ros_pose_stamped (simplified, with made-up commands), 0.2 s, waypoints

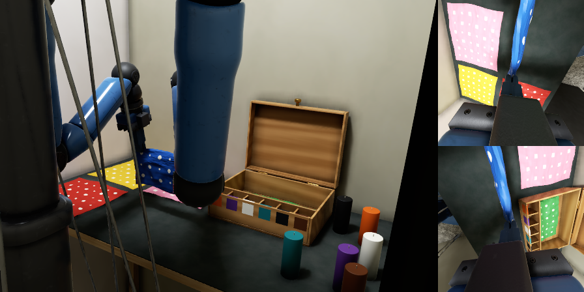R 409 23 209, 24 1 -97, 97 -1 24, 2. L 410 226 208, 23 0 -97, -97 1 -23, 2. Base. Camera -409 -519 527, 84 48 -27, 51 -86 4
right_pose: {position: {x: 0.4088, y: 0.0228, z: 0.2090}, orientation: {x: 0.706, y: 0.698, z: 0.087, w: 0.081}}
right_gripper: {position: 0.0024}
left_pose: {position: {x: 0.4097, y: 0.2259, z: 0.2081}, orientation: {x: -0.698, y: 0.706, z: -0.084, w: 0.081}}
left_gripper: {position: 0.0024}
base: {forward: 0.0000, left: 0.0000, turn_left: 0.000}

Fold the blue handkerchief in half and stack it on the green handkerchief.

right_pose: {position: {x: 0.4279, y: -0.0032, z: 0.2178}, orientation: {x: 0.710, y: 0.698, z: 0.069, w: 0.066}}
right_gripper: {position: 0.0000}
left_pose: {position: {x: 0.4263, y: 0.1996, z: 0.2169}, orientation: {x: -0.700, y: 0.701, z: -0.098, w: 0.096}}
left_gripper: {position: 0.0008}
base: {forward: -0.0002, left: -0.0001, turn_left: 0.000}
